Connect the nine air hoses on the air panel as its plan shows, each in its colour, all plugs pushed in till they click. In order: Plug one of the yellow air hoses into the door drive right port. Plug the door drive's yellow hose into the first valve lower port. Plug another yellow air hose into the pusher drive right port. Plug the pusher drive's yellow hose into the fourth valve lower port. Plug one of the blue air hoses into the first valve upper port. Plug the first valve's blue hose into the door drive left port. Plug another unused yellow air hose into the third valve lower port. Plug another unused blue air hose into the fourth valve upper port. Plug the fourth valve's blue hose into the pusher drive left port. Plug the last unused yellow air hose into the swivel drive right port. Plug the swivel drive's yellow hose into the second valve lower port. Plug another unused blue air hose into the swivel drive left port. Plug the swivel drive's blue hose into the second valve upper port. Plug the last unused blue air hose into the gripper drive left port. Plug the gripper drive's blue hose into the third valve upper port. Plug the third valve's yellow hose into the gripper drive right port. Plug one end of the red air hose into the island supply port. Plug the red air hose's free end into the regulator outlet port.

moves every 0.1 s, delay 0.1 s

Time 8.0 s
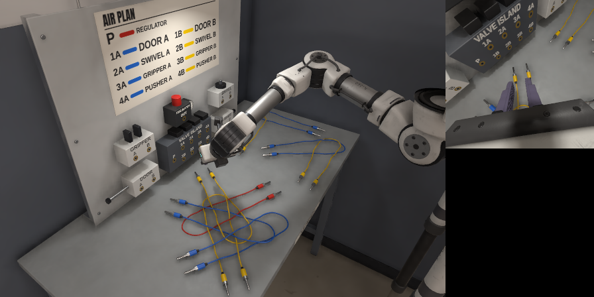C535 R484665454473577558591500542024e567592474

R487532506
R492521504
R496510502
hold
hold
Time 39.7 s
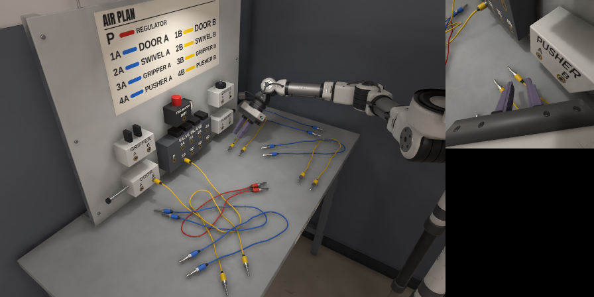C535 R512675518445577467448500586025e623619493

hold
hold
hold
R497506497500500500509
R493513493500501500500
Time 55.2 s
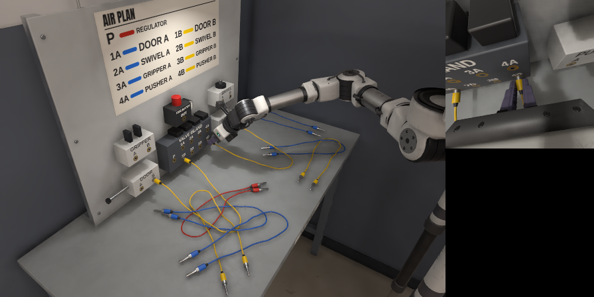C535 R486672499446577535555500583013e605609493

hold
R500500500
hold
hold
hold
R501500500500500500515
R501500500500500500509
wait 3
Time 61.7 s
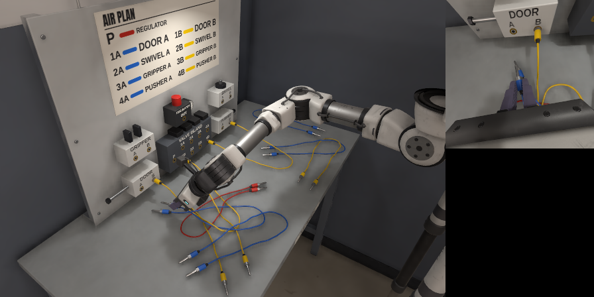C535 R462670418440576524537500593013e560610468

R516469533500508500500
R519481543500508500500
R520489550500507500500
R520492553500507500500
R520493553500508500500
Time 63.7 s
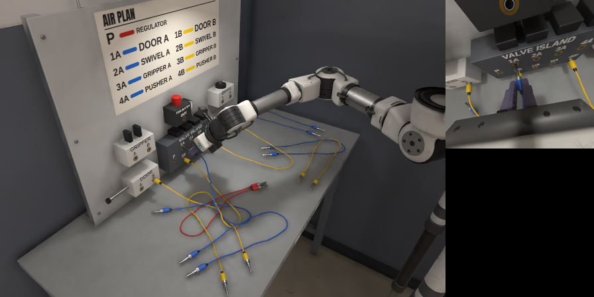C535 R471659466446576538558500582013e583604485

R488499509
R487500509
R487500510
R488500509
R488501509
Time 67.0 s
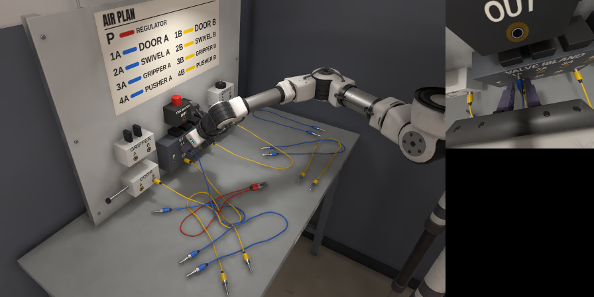C535 R467657468447576536557500582022e581603484

R506483484501495500500
R502484475500490500500
R497490467500486499500
R493496462500483499500
R491500460500482500500
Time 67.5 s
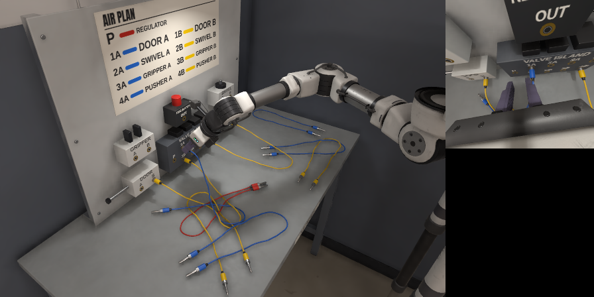C535 R466651453441577525537499593025e581600484

R491506461499481500500
R491511462499481500500
R492515464500482500500
R493518465500482500500
R493520467500482500500
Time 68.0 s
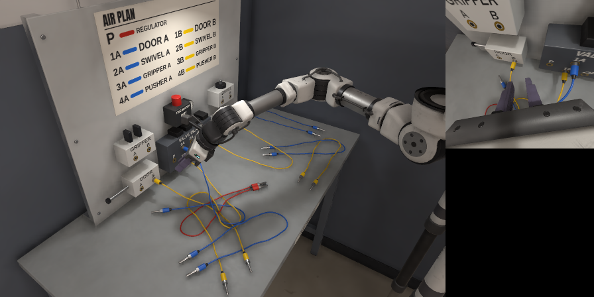C535 R463657435436577506508499600025e576604481

R494520470499483501500e492508495
R496517477499487501500e494507496
R498512486500491500500e497505498
R499507493500495500500e499506499
Re500504500
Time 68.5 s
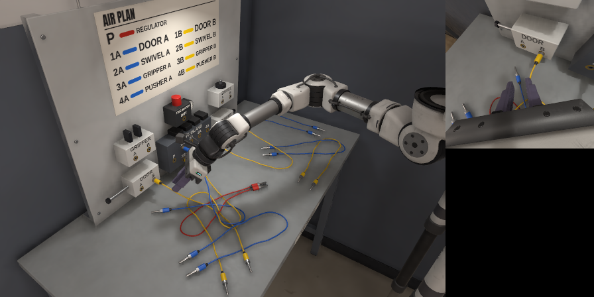C535 R461665425436577492487500599025e574608480

hold
hold
R493500498500498500496
R485502495500497500500
R479507492500496500500
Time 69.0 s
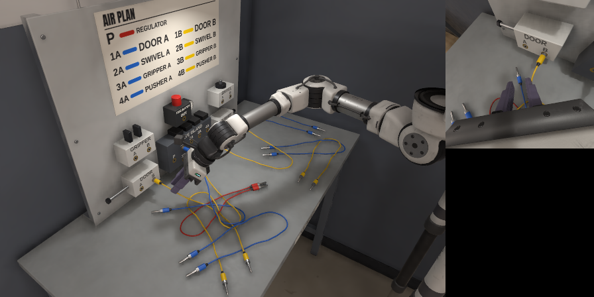C535 R458665424436577491485500599025e572609478

R478513491500495500500
R485524494
R494534498
R499537500
R500533500
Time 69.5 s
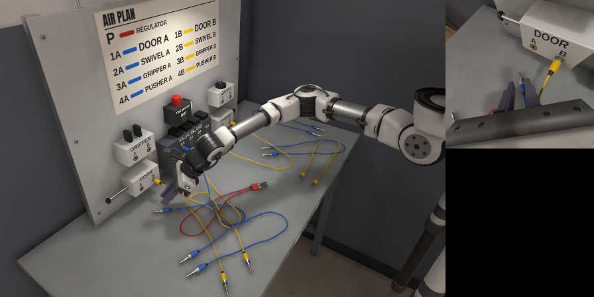C535 R452680422437577488481500598021e566617474

R500525500
R500517499
R500508500
hold
hold
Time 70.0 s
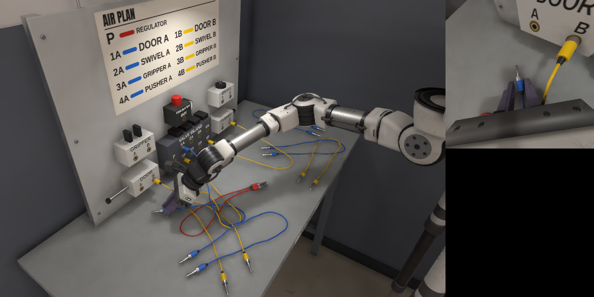C535 R452686422437576488481500598021e566621472

R500500500500500500480
hold
hold
hold
hold
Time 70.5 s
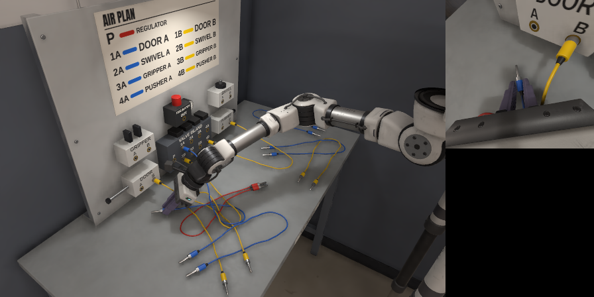C535 R452686422437576488481500598013e566621473

hold
hold
hold
hold
hold
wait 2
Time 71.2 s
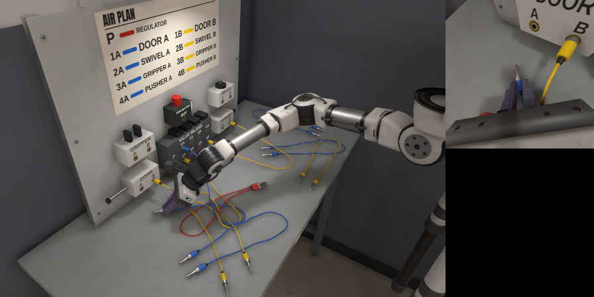C535 R452686422437576488481500598012e566621472

R500494500
R501487500500502500500
R501478501500507500500e500488502
R501473502500511500500e498485501
R500470502500515500500
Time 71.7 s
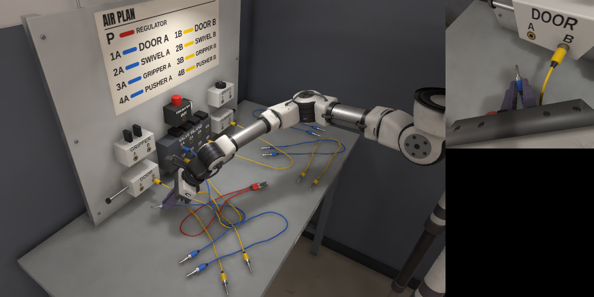C535 R452676422436576495492500600012e566617473

R499471502500518500500
R499471502500520500500
R499473502500521500500
R498478497501520500500
R497485493501520500500
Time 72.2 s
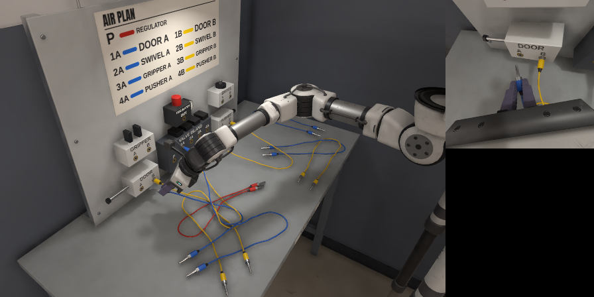C535 R452663422438576517527500596012e561611469

R496495489501520500500
R496506489500520500500
R494515495500517500500
R491520501501514500500
R490516506501508501500
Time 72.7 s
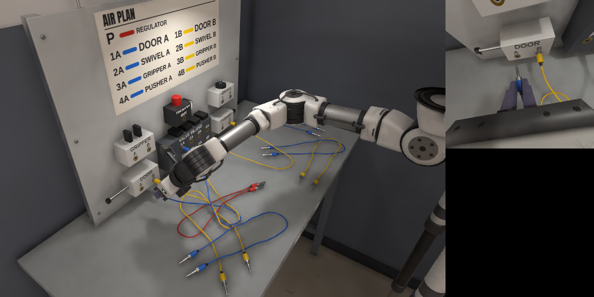C535 R449667419445576535553500585012e550613457

R491510506500504501500
R495504505
hold
hold
hold
R495499503
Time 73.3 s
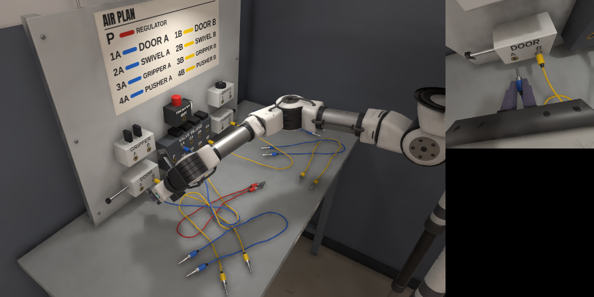C535 R446670421445575537556500583012e549615455

R490499506
R489499507
R490500507501500501500
R489500507
R488500508
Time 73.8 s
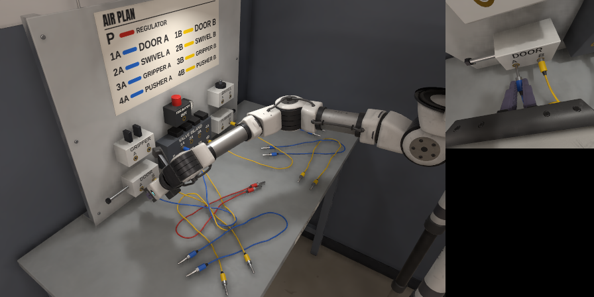C535 R442669424445575537556500583012e548615453

R488500509
R487500510
R488500509
R488500508
R492500506
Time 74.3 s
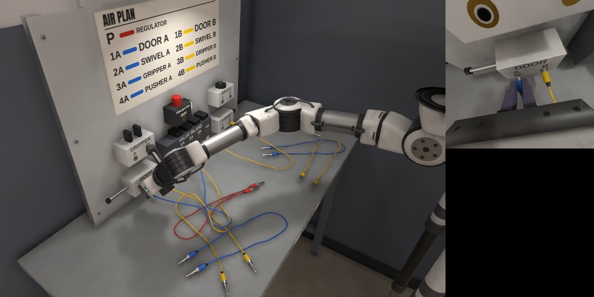C535 R437669427446575537556499583012e546615451

hold
hold
hold
R498501502500500501500
R501501500500500500500
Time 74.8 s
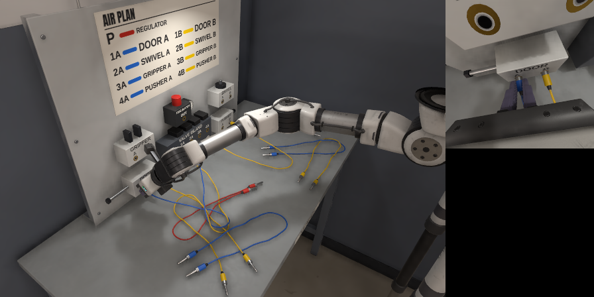C535 R437669427446576537556499583012e546615451

hold
hold
R501501500
hold
hold
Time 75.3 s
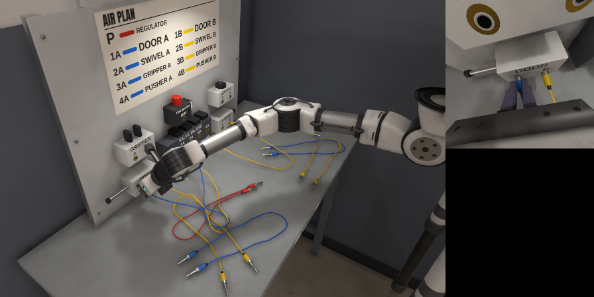C535 R437669427446575537556500583012e547615451

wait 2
R501501500500500499515
R501501500500500499510
hold
R501500500500501500500
hold
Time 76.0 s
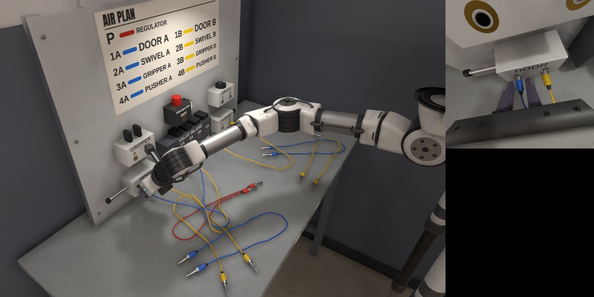C535 R437669427446576537556499583022e547615451

hold
hold
R502498499
R504494497499499500500
R508489494499496501503
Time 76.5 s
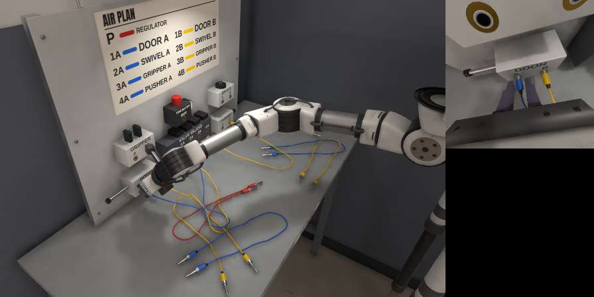C535 R438668427446576537556500583022e547614452

R513485490500491500500
R518485486500485500500
R522486483500478500500
R525491480500472500503e525492531
R527496479500469500500
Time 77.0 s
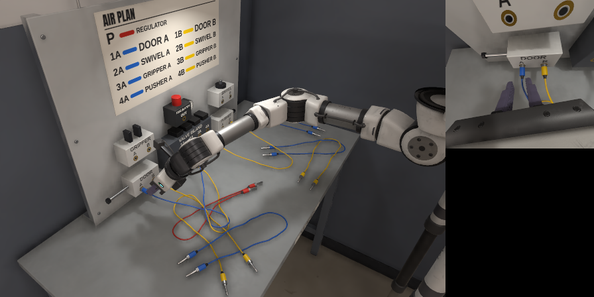C535 R447661419437575519528500596025e556610464

R529501478499467500500
R529502477499466500500
R530503477500466499500
R530503477500466499500
R531503478499466500500
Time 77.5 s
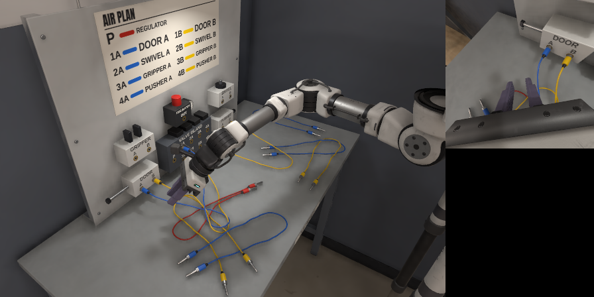C535 R463663408438576481470499595025e569610477

R532504478499466500500
R533504478500466500500
R533504479500466500500
R533504479500466500500
R534504480499466499500
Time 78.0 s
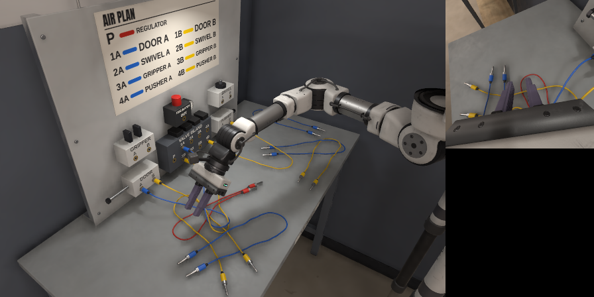C535 R480664397459576450422499562025e577613481

R534504480499466499500
R534505481500466500500
R534508482500466500500
R533509483500466499500
R533512484500466499500
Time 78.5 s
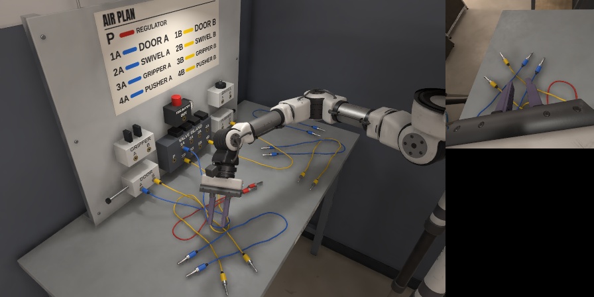C535 R497668388495577436400500507025e575622478

R532514485500467500500
R528515488500470500500
R523515491500474500500
R516512493500480500500
R510509496500486500500
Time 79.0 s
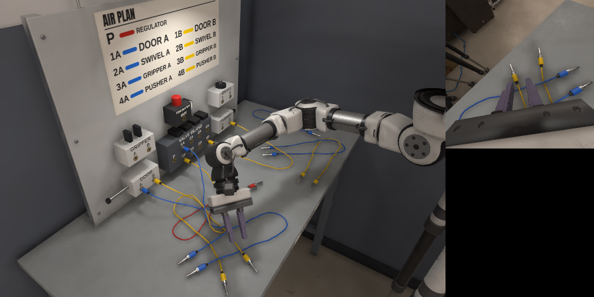C535 R511675382526577441409499459025e568626472

R505505498
R502502499500498499500
hold
hold
R503506498500498500496
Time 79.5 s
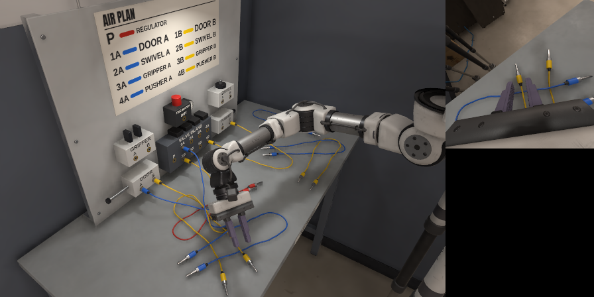C535 R512676382530576443412500453025e566627471

R506512494500496500500
R508519490500496500500
R509522488500497500500
R507518490500498500500
R504512493
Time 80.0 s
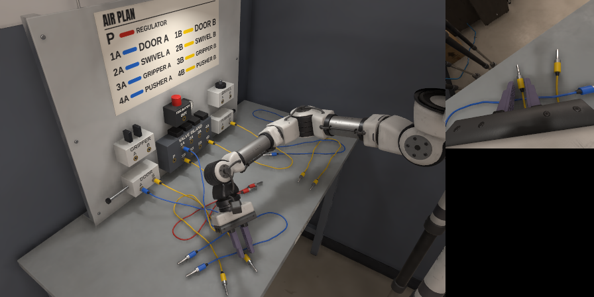C535 R516685377534576445414500448021e565631468

R502506497
R501502499
hold
R500500500500500500479
hold
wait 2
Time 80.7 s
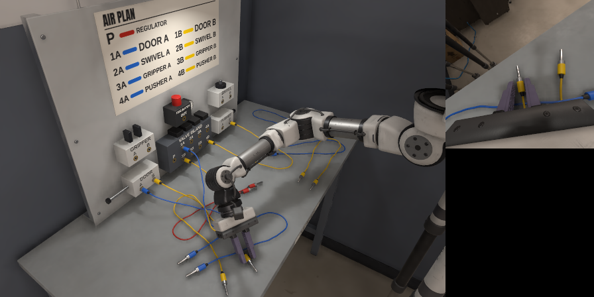C535 R516686377534576445414500448014e565632468

hold
hold
hold
hold
R500495501500501500500
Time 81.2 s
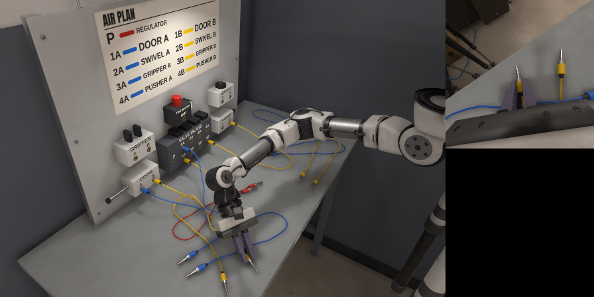C535 R516686377534576445414500448013e565632468

R500489502500503500500
R498479506500508500500
R496472511500514500500
R493467520499522500500
R491467529499528500500
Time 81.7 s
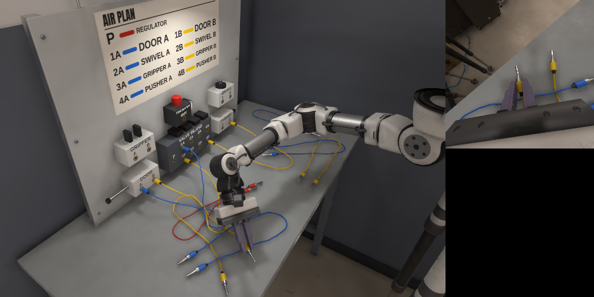C535 R515675381522576439406500466013e572627475

R488473538499532500500
R486480544499534500500
R485485549499534500500
R485487552499534500500
R485489553500534500500
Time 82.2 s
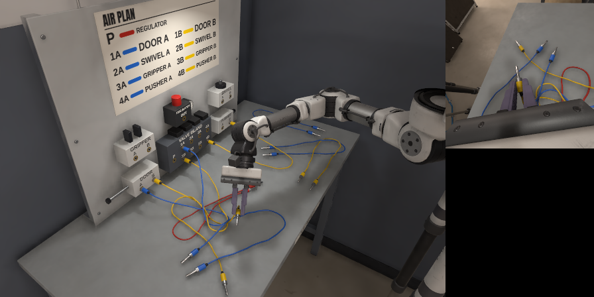C535 R507664404483575436403500525013e595621488

R486489554500534500500
R486489555500534500500
R486489556499534500500
R486489556499534500500
R487489556500534500500
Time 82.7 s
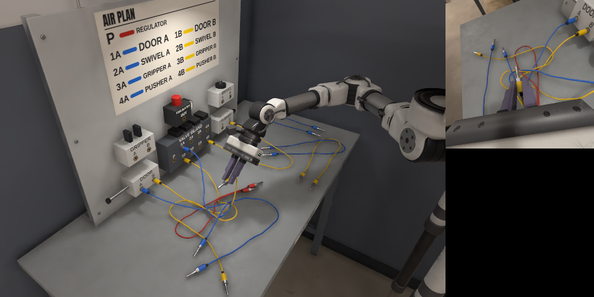C535 R499658436447574459440501580013e613612494

R488489557501534500500
R488489557500534501500e513482502
R489491557500535501500e509490501
R490494555500535501500
R492503551500535500500
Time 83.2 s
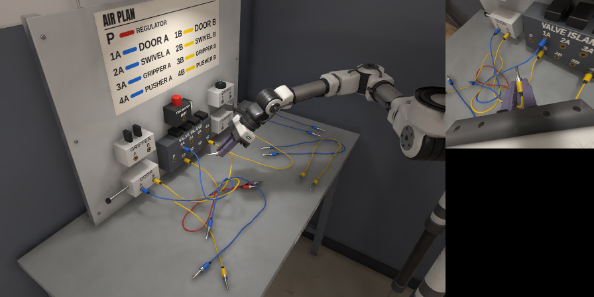C535 R494654462433574493490500600013e619604494

R493513545500535500500
R494526536501534500500
R494534529501531500500
R493536522500525500500
R492531518500519500500
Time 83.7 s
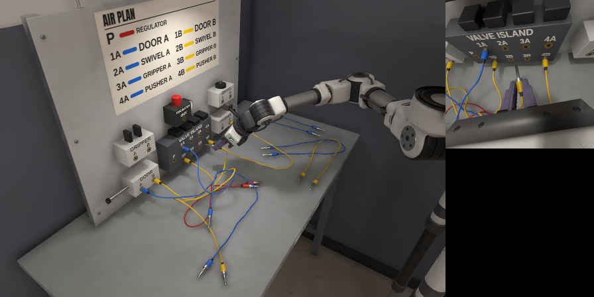C535 R490666480439573530544500590013e612614493

R492522512500512500500
R493512507
R496504503501502500500
hold
R500500499500500500500
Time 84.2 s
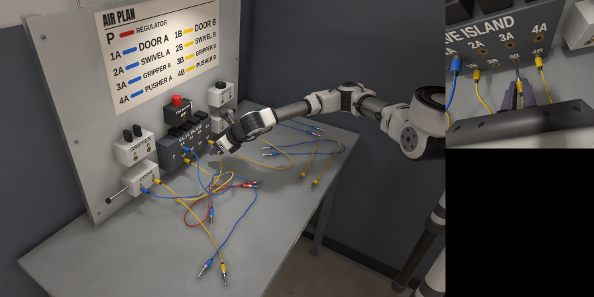C535 R487672484443573537554500584013e607619491

hold
R499500501
R496500503500501500500
R492500506500502500500
R489500508
R489500509
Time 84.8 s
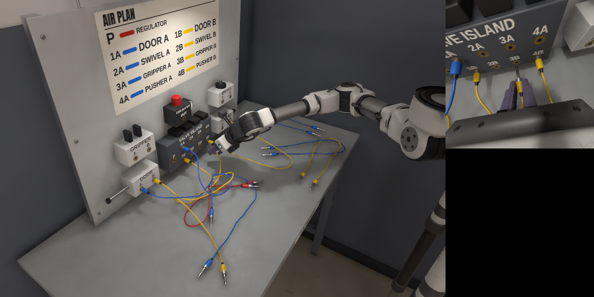C535 R485672485443573538555500583013e604619491

R493500505
hold
hold
R500500500
hold
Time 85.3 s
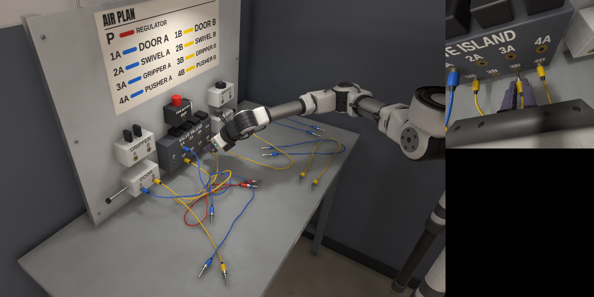C535 R483672487443573538555500583013e603619491

R498500501
R494500504
R490500506
R487500508
R487500509e492496499
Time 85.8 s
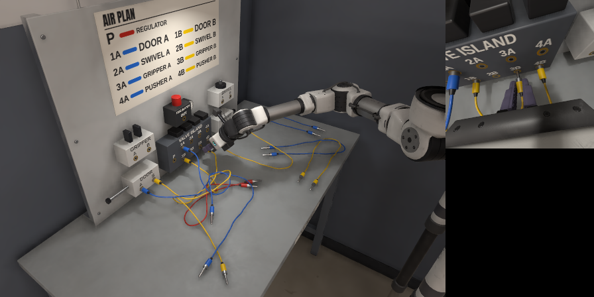C535 R481672488444574538556500583013e601619490

R487501509
R488501508
hold
hold
hold
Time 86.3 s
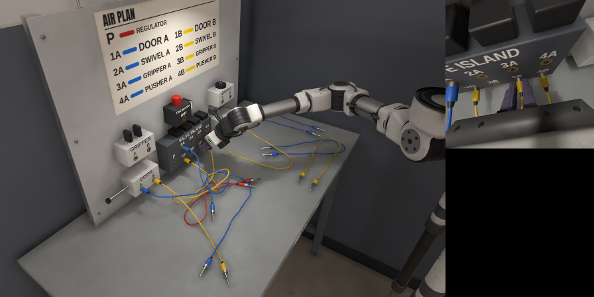C535 R478672490444574537556500583013e598618490

hold
R498501502501500501500
R501501500500500500500
R502501500
hold
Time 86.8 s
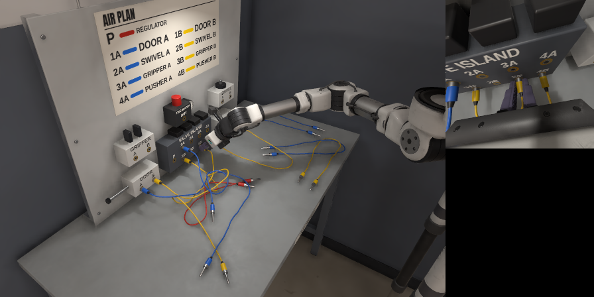C535 R478672490444574537556500583013e599618490

hold
R500500500500500500500
hold
hold
hold
R500500500
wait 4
R500500500500500500515
R500500500500500500509
hold
hold
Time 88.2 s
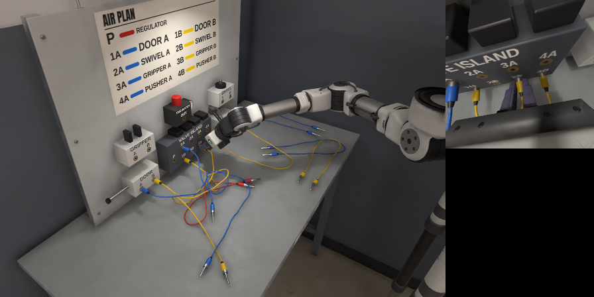C535 R478672490444574537556500583024e599618490

hold
hold
R502497499
R506493497
R515487497500498500500
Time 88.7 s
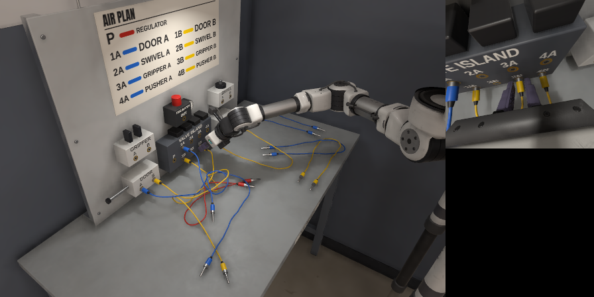C535 R479671489444574537556500583022e600617490

R525481497500495500503
R536480501500492500500
R545486505500488499500
R552494509500486499500
R555498510499485499500e568486500
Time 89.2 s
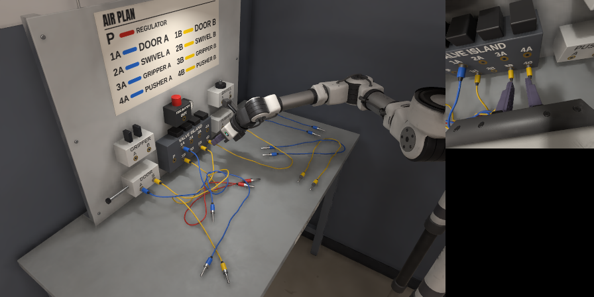C535 R496663490440574530544500590025e623612494

R555500510499485499500e567484495
R555502511499484499500
R556504511500484499500
R556506511500485499500
R556508510499485499500
